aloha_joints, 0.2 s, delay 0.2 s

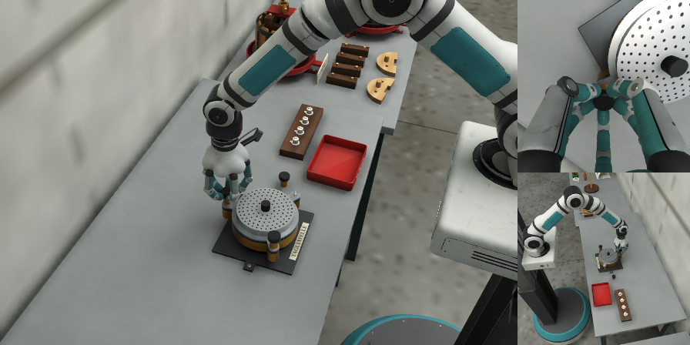R joints -10 47 94 0 40 -92, 626 98 115, 0 0 -100, -20 98 0, 24, tips 0 -19 145, 18 -6 145, 11 16 146, -12 16 146, -19 -7 146. Torso joints 833. Base. Camera 230 870 1010, 27 -67 -69, -92 -39 2
[-0.170, 0.814, 1.634, -0.001, 0.691, -1.604, 0.15, 0.000, -0.019, 0.145, 0.018, -0.006, 0.145, 0.011, 0.016, 0.146, -0.012, 0.016, 0.146, -0.019, -0.007, 0.146, 0.833, 0.000, 0.000, 0.000]

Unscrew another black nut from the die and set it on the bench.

[-0.170, 0.810, 1.632, -0.003, 0.698, -2.453, 0.05, 0.000, -0.002, 0.135, -0.006, 0.002, 0.129, -0.004, -0.007, 0.128, 0.004, -0.006, 0.128, 0.006, 0.002, 0.129, 0.833, 0.000, 0.000, 0.000]
